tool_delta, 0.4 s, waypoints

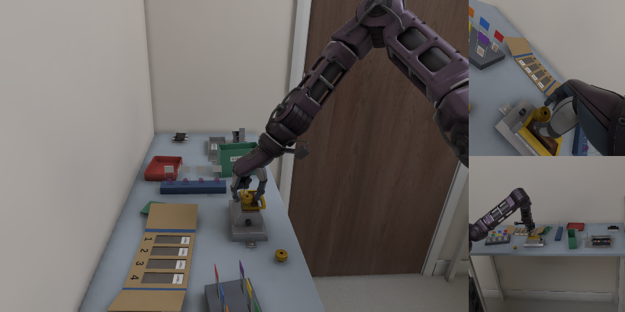R 39 383 632, 0 100 -1, -98 0 -22, 21, tips 12 16 104, 13 62 105, 5 36 62, -8 34 53, -18 33 47. Base. Camera 476, 1 41 91, 100 -3 0

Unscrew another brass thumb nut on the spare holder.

R497499499500499618495t500504500i500496500m500500500r500500502l500500502 B500500500
